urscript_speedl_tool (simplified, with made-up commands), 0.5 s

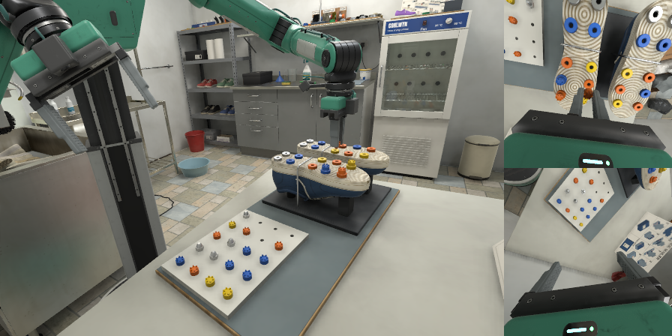R -204 74 384, 46 88 -10, 86 -42 30, 110. L 212 225 696, 0 100 0, 64 0 76, 17. Base. Camera 439, -3 38 92, 100 7 0

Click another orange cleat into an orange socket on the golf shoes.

right: speedl(in_tool([0.000, 0.000, 0.000, 0.00, 0.00, 0.00]), a=5)
right: rq_move(0)
left: speedl(in_tool([-0.003, 0.004, 0.010, 0.00, 0.00, 0.00]), a=5)
left: rq_move(254)
set_base([0.000, 0.000, 0.000])
